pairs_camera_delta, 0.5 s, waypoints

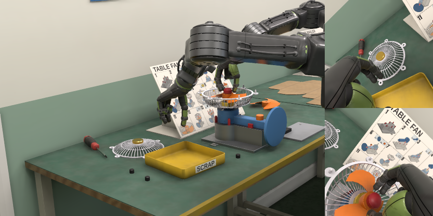R 236 -72 1679, 5 97 25, -73 -14 67, 37, tips 15 21 124, 24 73 125, 6 73 125, -10 41 66, -21 39 60. L 41 42 1515, 5 96 26, 73 14 -67, 54, tips 15 -12 124, 24 -81 125, 6 -81 125, -10 -41 66, -21 -39 59. Base. Camera 557, -5 -97 -25

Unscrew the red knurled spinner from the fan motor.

R: position x=-1 y=-1 z=-1 rotation rx=+3.1 ry=+55.8 rz=+14.5 grip=+1 thumb thumb_x=+0 thumb_y=+1 thumb_z=+0 index index_x=+0 index_y=+0 index_z=+0 middle middle_x=+0 middle_y=+1 middle_z=-1 ring ring_x=+0 ring_y=+0 ring_z=+0 little little_x=+0 little_y=+0 little_z=+0 | L: position x=+0 y=+0 z=+0 rotation rx=+0.2 ry=-0.4 rz=-0.1 grip=+1 thumb thumb_x=+0 thumb_y=+1 thumb_z=+0 index index_x=+0 index_y=-1 index_z=+0 middle middle_x=+0 middle_y=+0 middle_z=+0 ring ring_x=+0 ring_y=+0 ring_z=+0 little little_x=+0 little_y=+0 little_z=+0 | base forward=+0 left=+0 turn_left=+0.0
